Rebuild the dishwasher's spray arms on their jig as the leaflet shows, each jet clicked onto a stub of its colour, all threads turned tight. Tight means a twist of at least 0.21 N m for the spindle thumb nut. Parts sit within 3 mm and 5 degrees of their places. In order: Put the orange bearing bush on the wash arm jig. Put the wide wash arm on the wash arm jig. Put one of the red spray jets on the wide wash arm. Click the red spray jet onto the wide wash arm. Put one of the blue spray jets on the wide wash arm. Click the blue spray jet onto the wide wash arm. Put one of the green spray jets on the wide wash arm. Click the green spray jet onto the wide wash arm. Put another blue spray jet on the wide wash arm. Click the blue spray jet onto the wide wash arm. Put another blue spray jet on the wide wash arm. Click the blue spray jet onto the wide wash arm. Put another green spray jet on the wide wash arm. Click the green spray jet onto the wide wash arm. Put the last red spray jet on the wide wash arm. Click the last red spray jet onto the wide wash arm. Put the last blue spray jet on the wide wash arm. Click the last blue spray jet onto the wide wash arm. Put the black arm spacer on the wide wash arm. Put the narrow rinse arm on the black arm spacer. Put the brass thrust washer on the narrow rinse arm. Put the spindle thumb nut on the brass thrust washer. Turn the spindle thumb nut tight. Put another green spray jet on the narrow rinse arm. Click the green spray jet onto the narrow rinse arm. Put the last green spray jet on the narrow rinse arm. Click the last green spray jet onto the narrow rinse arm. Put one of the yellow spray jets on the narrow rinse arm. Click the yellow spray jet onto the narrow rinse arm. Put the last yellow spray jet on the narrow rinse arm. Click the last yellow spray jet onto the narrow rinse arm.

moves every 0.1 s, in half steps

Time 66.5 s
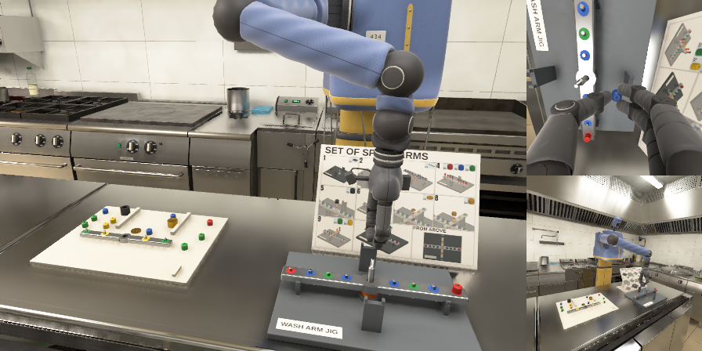C521 R570608435500600501520499598007t500485677i515514679m485514678e487490500

R583510429
R581510429
R574512434
R563512444e605448459
R546512459
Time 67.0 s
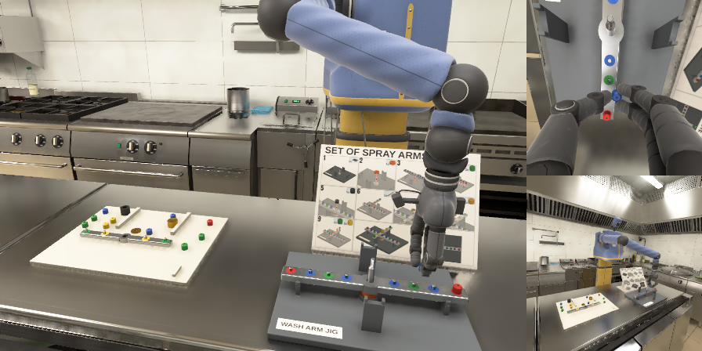C521 R589612417500600501520499598007t500485677i515514679m485514678e514489489

R532506472
R516516489
R508510490
R506506497
hold
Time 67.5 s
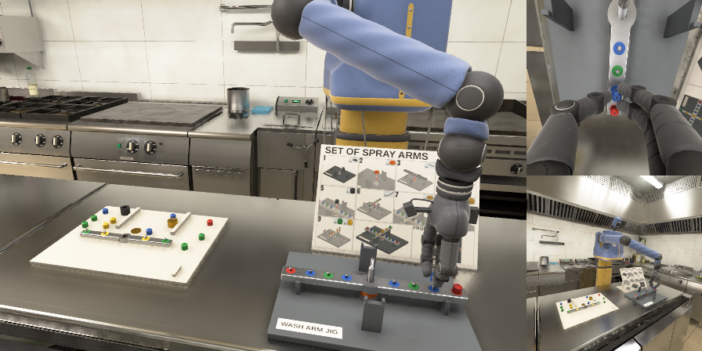C521 R592615414500600500520500598007t500485677i515514679m485514678e522488486

hold
hold
hold
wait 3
R502498502
R500498502
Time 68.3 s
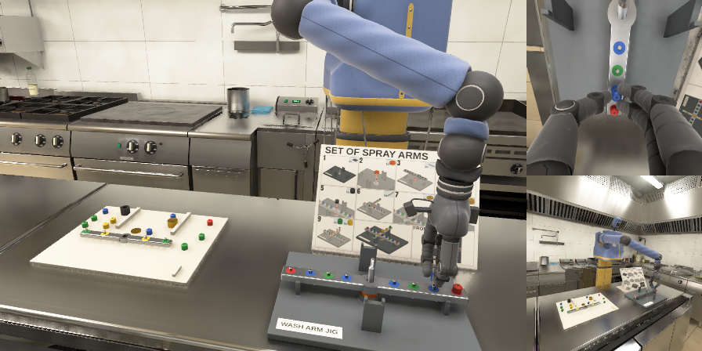C521 R592615414500600500520500598007t500485677i515514679m485514678e521488486

hold
hold
hold
R502504502
R504512501
R504514501
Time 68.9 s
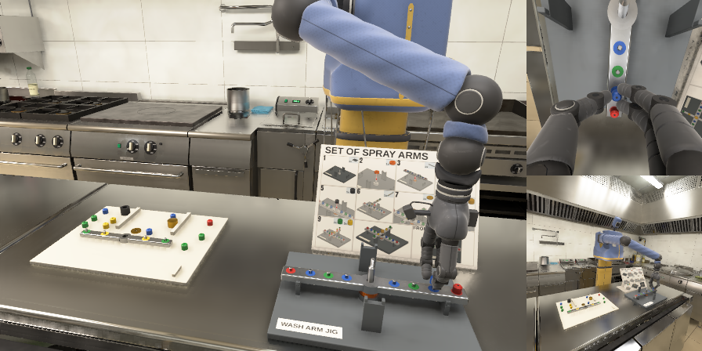C521 R592617414500600500520500598007t500485677i515514679m485514678e522489486

R502512502
R503510504
R503510504
hold
hold
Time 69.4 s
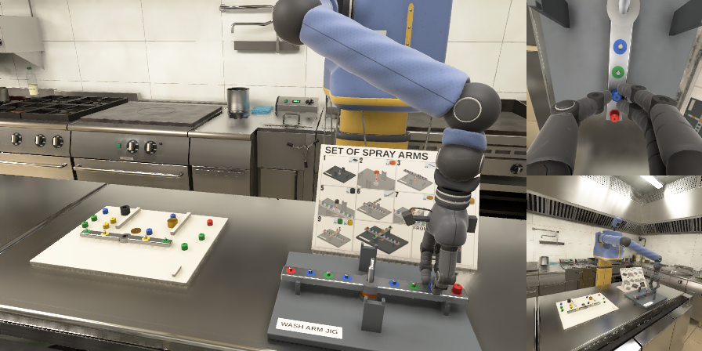C521 R593620414500600500520500598007t500485677i515514679m485514678e522491486

R502498502
hold
Ri500497499m500499500
Rt500501500i500499500
R500496502t500499500i500501500m500501500
R500494502t500498500i500502500m500503500
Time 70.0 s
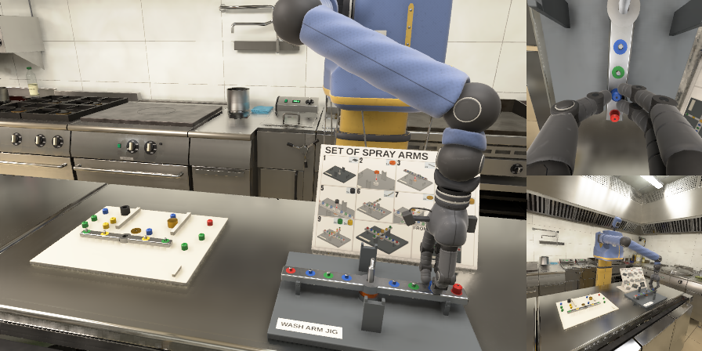C521 R592620414500600500520500598009t500484677i515515679m485515678e522491486

R503492504t500496500i500504500m500504500
R503482504t500495500i500505500m500505500
R503474506t500493500i500507500m500506500
R504472511i500505499m500504500
R505476519
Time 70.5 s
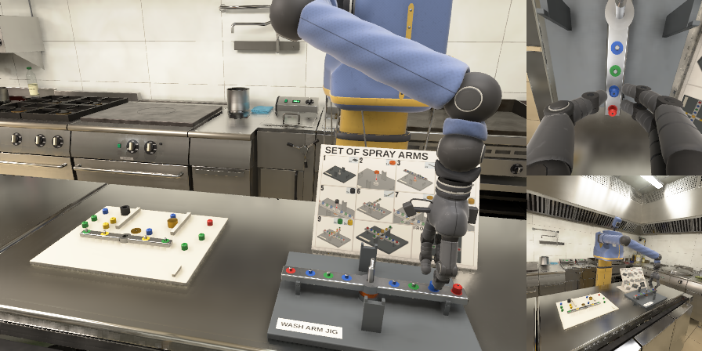C521 R593615416500600500520500598023t500476677i515522678m485522678e521488487

R507484529i500501500
R510496535
R509506527
R504512511
R502514502i500499500
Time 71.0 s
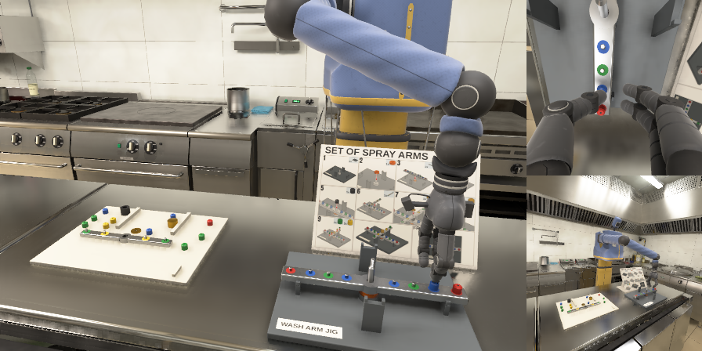C521 R594616421500600500520500598024t500476677i515523678m485522678e518488487

R502512500
R502514502
R502518502
R501518504
R501516504
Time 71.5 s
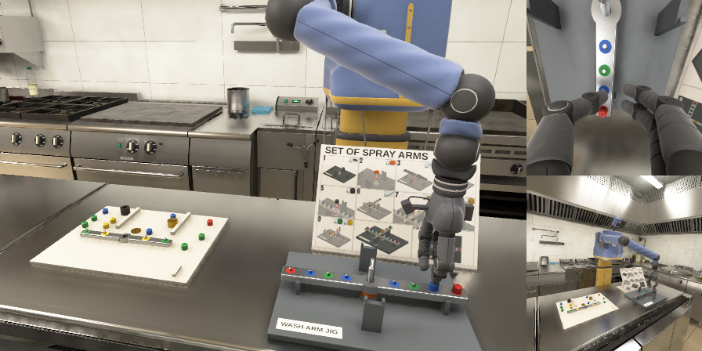C521 R594617420500600498520502598021t500478675i515522678m485522678e518489487

Rt500497502
Rt500496502
R503512506t500495503
R503502506t500494503
R501492508
R494478511t500494503
R481466520
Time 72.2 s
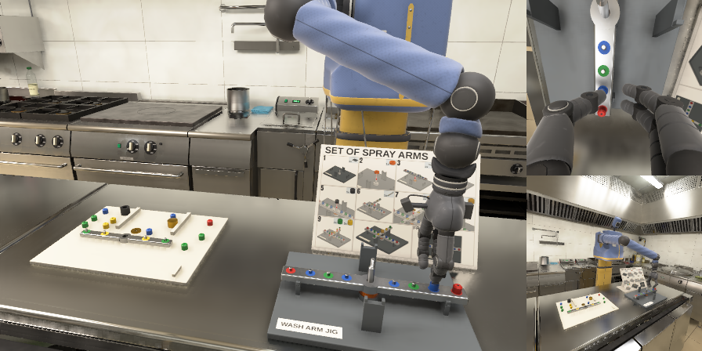C521 R593616421500600499520501598026t500474678i515522678m485522678e517488488

R462462535t500501499
R444466552t500503498
R430474563
R422480566
R418488565
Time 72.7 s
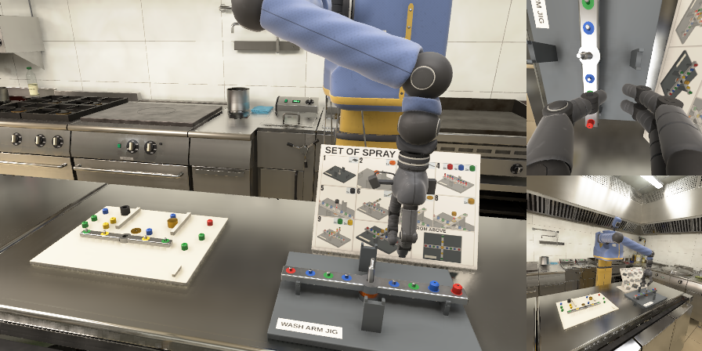C521 R577608434500600499520501598024t500476677i515522678m485522678e496483496

R416492564
R413496560502500502500e421482546
R410500556e425478548
R409502550
R407502547
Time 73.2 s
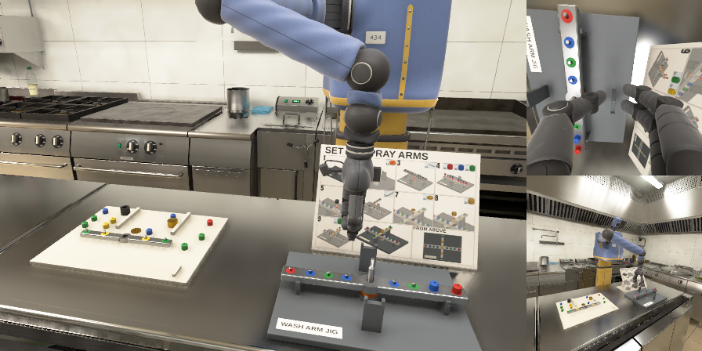C521 R553607449500600499520501598024t500476677i515522678m485522678e473478509

R405510547
R402508546
R404510541e434504562
R403512539e436500564
R403512537e438502566
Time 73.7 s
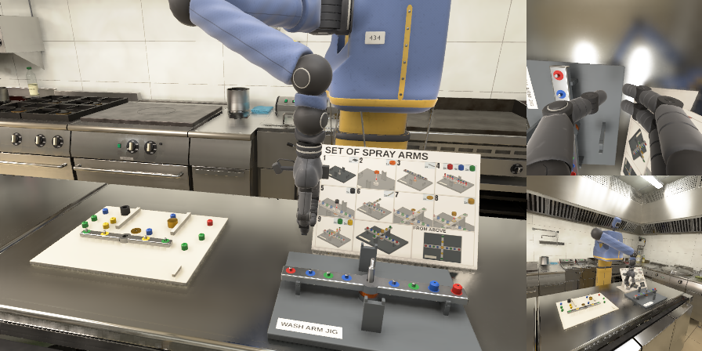C521 R526611461500600500520500598024t500476677i515522678m485522678e453479527

R403514537e441504567
R403516535
R403516535
R401516536
R403516535e457508566
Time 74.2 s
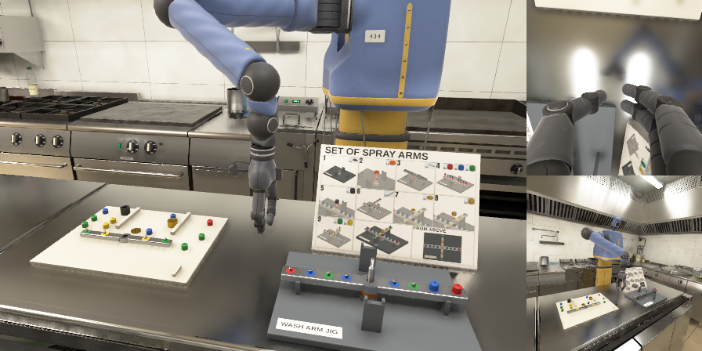C521 R499616470500600500520500598024t500476677i515522678m485522678e438481546

R402516533e459504566
R402514533500500500500e463506565
R402514533e466508563
R404516533e472510558
R412518532e476510551
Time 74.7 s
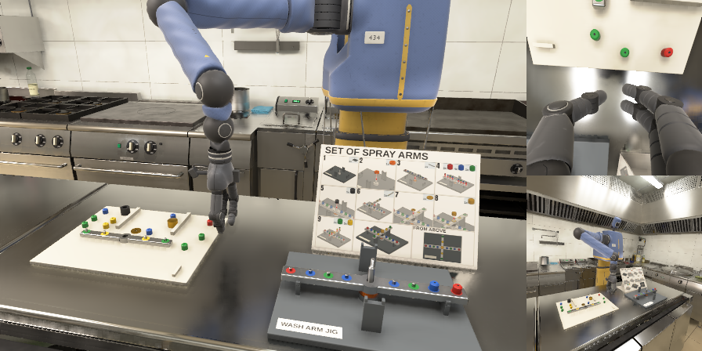C521 R474620477501600500520500598024t500476677i515522678m485522678e429482563

R426518527
R447516520
R466514514
R481512507
R489510506
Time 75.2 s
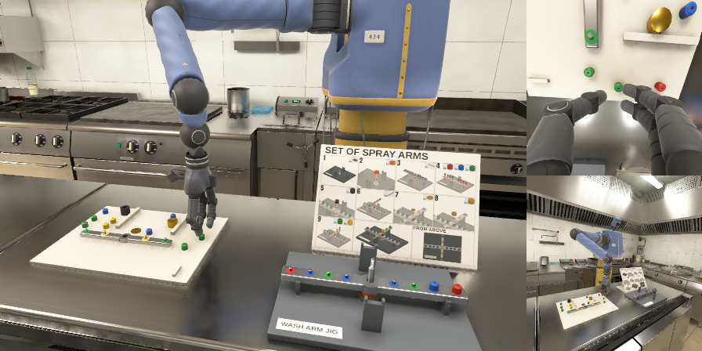C521 R458626483500600500520500598024t500476677i515522678m485522678e425484571

R496504503
hold
R502496502
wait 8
R504496501
hold
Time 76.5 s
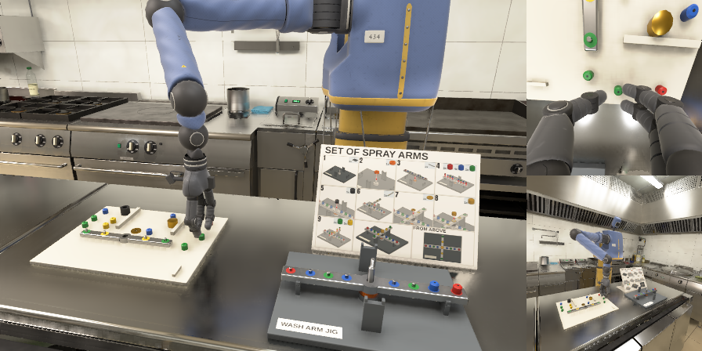C521 R457627483500600500520500598024t500476677i515522678m485522678e425484571

hold
hold
R503504506
R502512510
R502518510
R503518506
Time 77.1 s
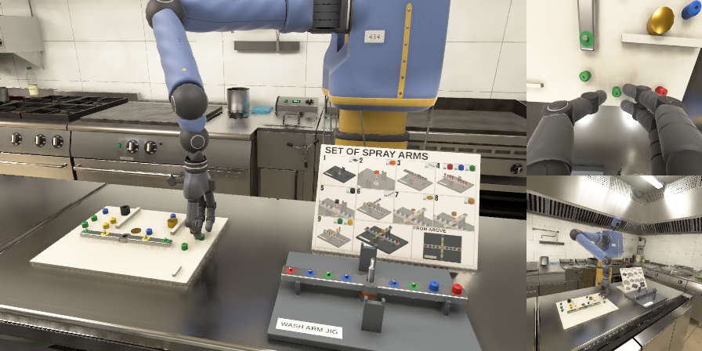C521 R457629484500600500520500598024t500476677i515522678m485522678e425486571

R502516502
R502510502
R502504502
hold
hold
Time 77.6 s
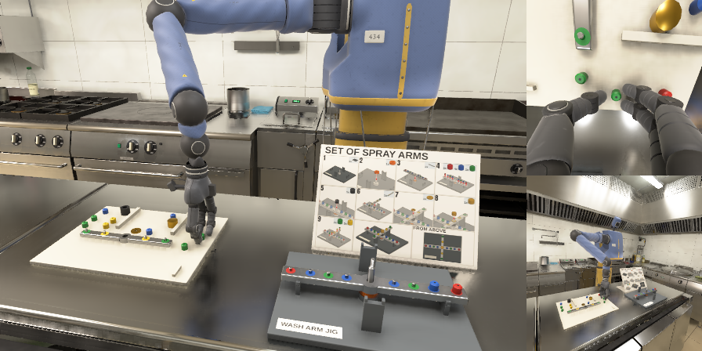C521 R457633484500600500520500598024t500476677i515522678m485522678e426487570

hold
Rt500505500i500494500m500496500
hold
Rt500505500i500494500m500496500
Rt500505500i500494500m500496500
Rt500505500m500496500
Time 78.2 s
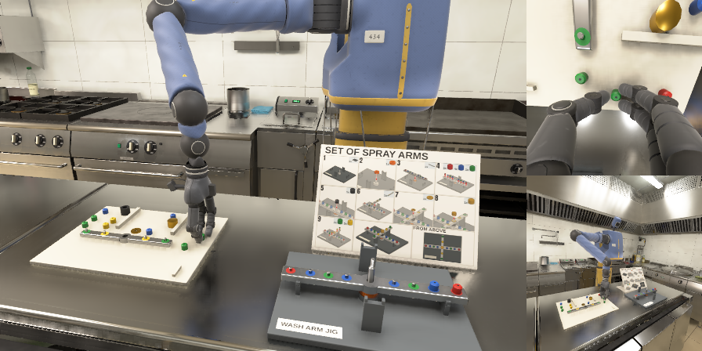C521 R457633484500600500520500598012t500482677i515515678m485517678e426487570

Rt500504500m500496500
R502496502t500501500i500498499m500500499
Rt500501499i500497499
Rt500502499i500495499m500499500
Rt500503499i500496499
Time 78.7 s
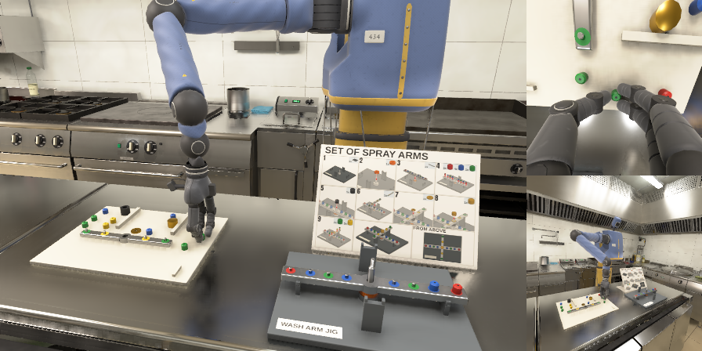C521 R457633484500600500520500598008t500484677i515514679m485515677e426487570

hold
hold
hold
R504488501
R508476499
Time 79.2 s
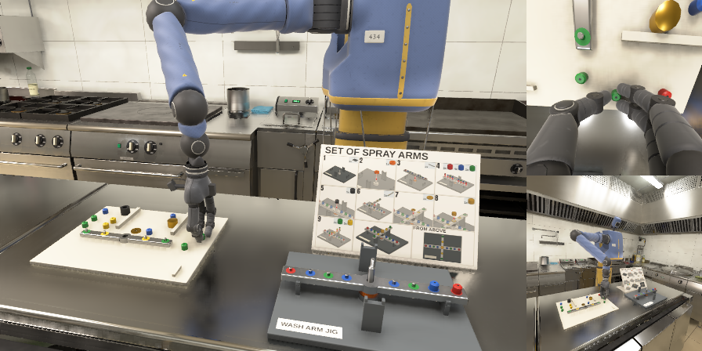C521 R457632484500600500520500598007t500484677i515513679m485514678e425487570

R519464495e503484491
R535456490
R559454479
R580458470
R595468465
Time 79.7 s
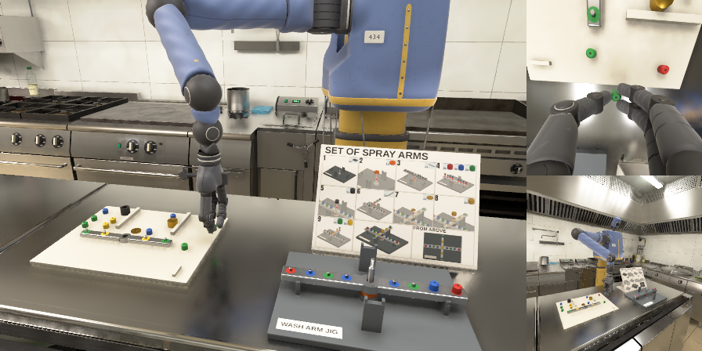C521 R469622480500600499520501598007t500484677i515513679m485514678e428483565

R599474464e533494433
R601476462e538494428
R601476462e542496428
R603476464e542494430
R603476462
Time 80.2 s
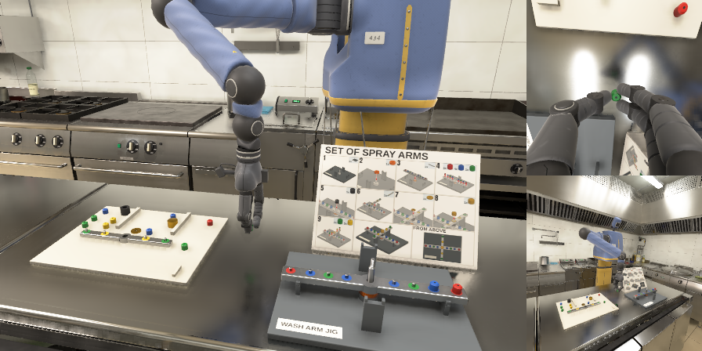C521 R495617469500600500520500598007t500484677i515513679m485514678e438480547

R601476462
R601480464
R601478460e559498429
R600480458e562494428
R600480458
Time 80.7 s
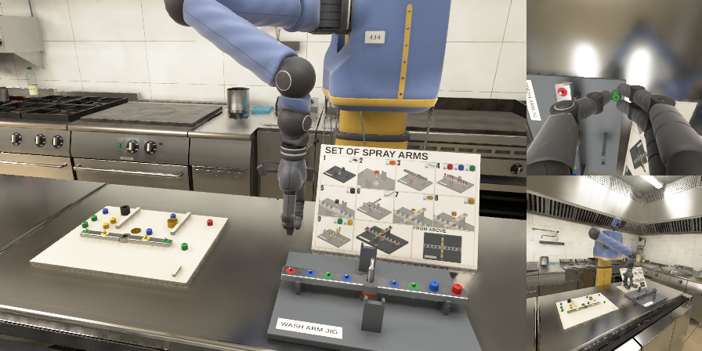C521 R522611458500600500520500598007t500484677i515513679m485514678e453479527

R600482458
R598486456
R599484450
R597488448e580502437
R594490445e585502440
